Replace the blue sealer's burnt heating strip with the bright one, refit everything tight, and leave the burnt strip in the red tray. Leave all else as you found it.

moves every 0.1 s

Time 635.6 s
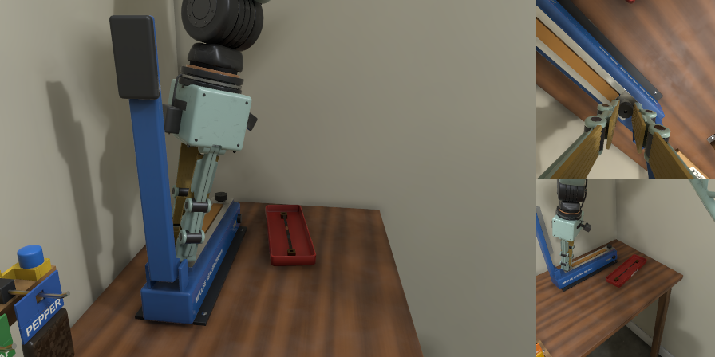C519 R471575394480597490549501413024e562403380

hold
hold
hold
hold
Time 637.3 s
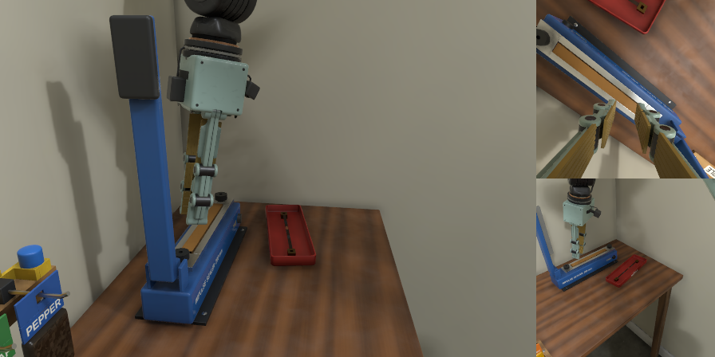C519 R474566413486599492540498408035e566401387

R506497548502506495500
R506499548503507495500
R505502549503507495500
R505503549503507495500
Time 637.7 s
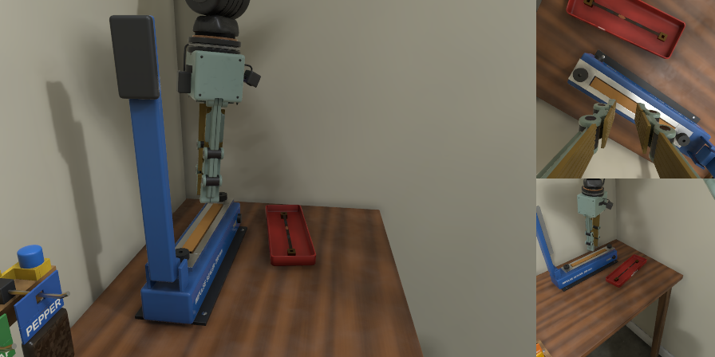C519 R476565435493600495530498405035e565406397

R506506548504507496500
R506507544504506496500
R505507538503505497500
R503510531503504497500
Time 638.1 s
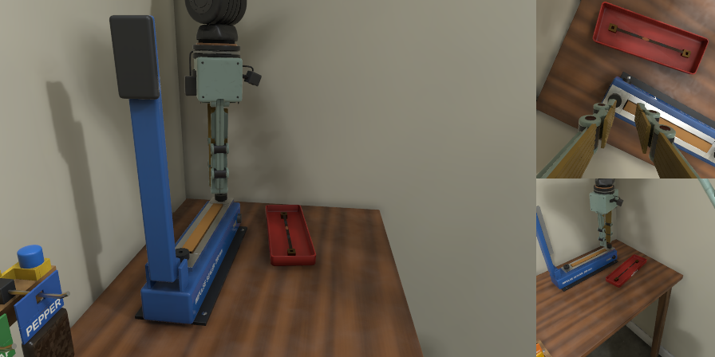C519 R478568452498600498522498403035e564414407

R502510519
R500511509502501500500
R500510502502501500500
R500509500
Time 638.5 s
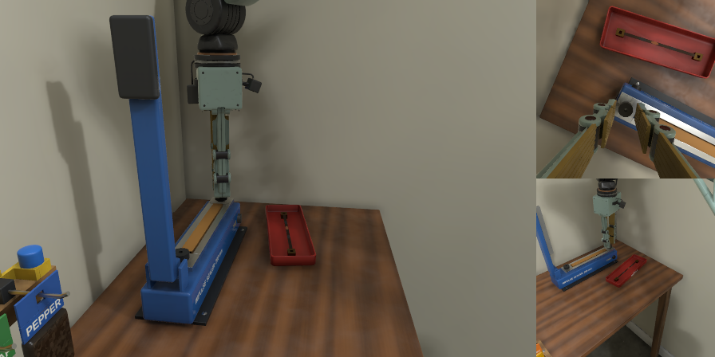C519 R479572457500600500520500402035e563419410

R500507499
R500504500
hold
hold
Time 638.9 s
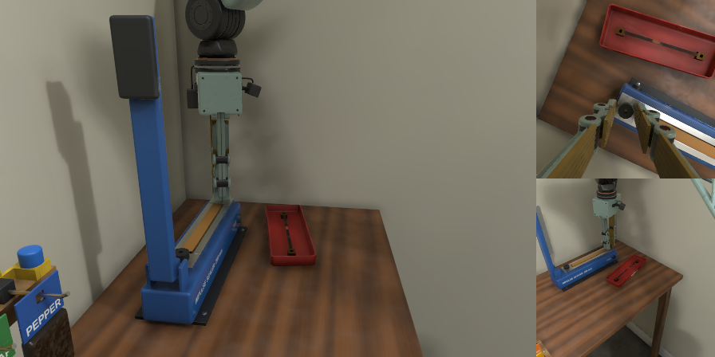C519 R479575457500600500520500402035e562420410

R500499500500500500475
hold
R500500500
hold
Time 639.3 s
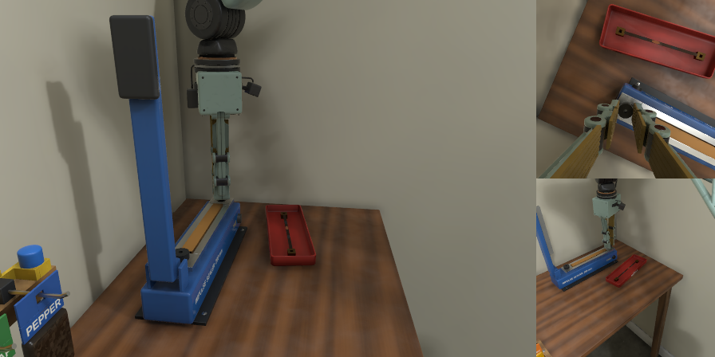C519 R479574457500600500520500402025e562420410

hold
hold
hold
hold
R500500500500508500500
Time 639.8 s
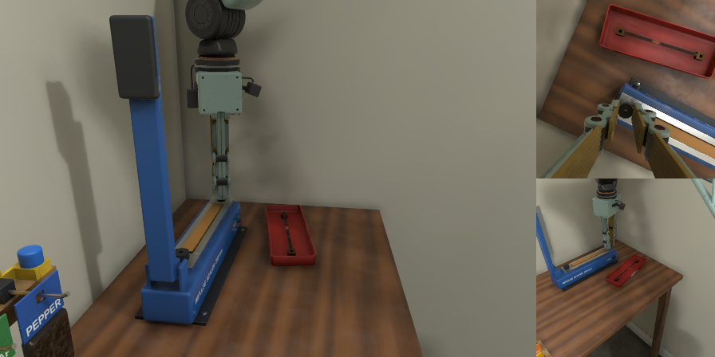C519 R479574457500600500518500402024e562420410

R500500500500518500500
R500500500500526500500
R500500500500532500500
R500500500500534500500
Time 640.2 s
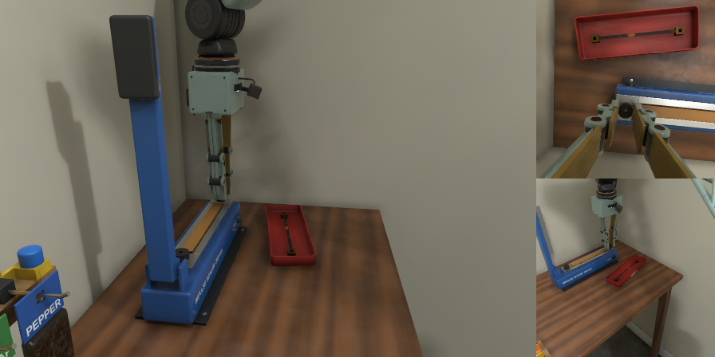C519 R479574457500600500476500403024e562420410

R500500500500534500500
R500500500500534500500
R500500500500534500500
R500500500500534501500
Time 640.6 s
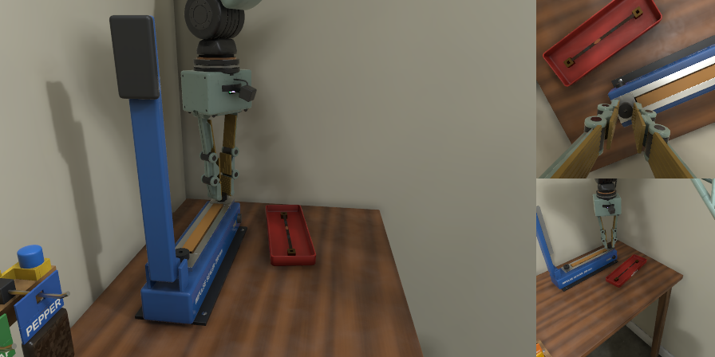C519 R479574457500600500432500427024e562420410

R500500500500535501500
R500500500500535500500
R500500500500534500500
R500500500500530500500
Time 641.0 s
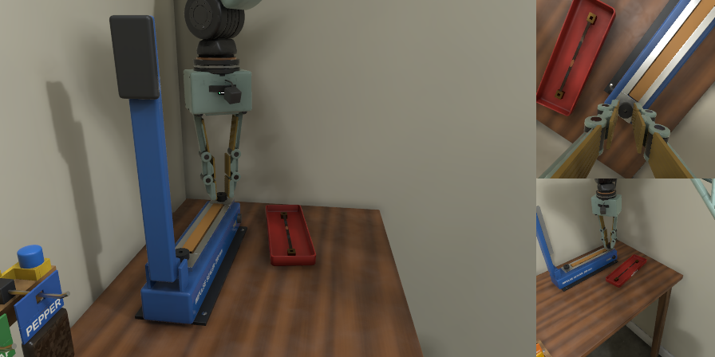C519 R479574457500600501407500464024e562420410

R500500500500523500500
R500500500500514500500
hold
hold
